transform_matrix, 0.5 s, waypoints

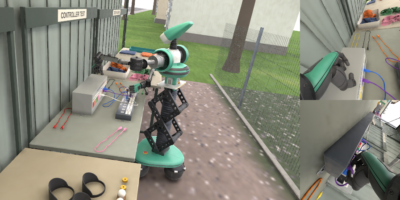R 327 216 886, 91 32 -25, -36 93 -11, 2, tips 19 34 106, 18 57 108, 7 46 62, -10 43 56, -22 42 51. L 484 412 1041, -16 -26 -95, -87 50 1, 14, tips 17 -26 106, 17 -68 108, 6 -43 74, -10 -41 66, -21 -39 60. Base. Camera -731 2049 1646, 38 -85 -36, -88 -45 13
right matrix: -0.200 -0.357 0.912 0.327 -0.187 0.928 0.322 0.216 -0.962 -0.106 -0.252 0.886; gripper: 0.002; thumb: 0.019 0.034 0.106; index: 0.018 0.057 0.108; middle: 0.007 0.046 0.062; ring: -0.010 0.043 0.056; little: -0.022 0.042 0.051
left matrix: -0.476 -0.865 -0.158 0.484 -0.826 0.501 -0.260 0.412 0.304 0.007 -0.953 1.041; gripper: 0.014; thumb: 0.017 -0.026 0.106; index: 0.017 -0.068 0.108; middle: 0.006 -0.043 0.074; ring: -0.010 -0.041 0.066; little: -0.021 -0.039 0.060
base: 0.000 0.000 0.000

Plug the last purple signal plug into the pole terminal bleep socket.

right matrix: -0.200 -0.350 0.915 0.320 -0.189 0.930 0.315 0.215 -0.962 -0.110 -0.252 0.885; gripper: 0.000; thumb: 0.021 0.058 0.089; index: 0.024 0.034 0.090; middle: 0.007 0.045 0.062; ring: -0.010 0.043 0.055
left matrix: -0.475 -0.866 -0.158 0.484 -0.825 0.501 -0.261 0.412 0.305 0.006 -0.952 1.040; gripper: 0.015
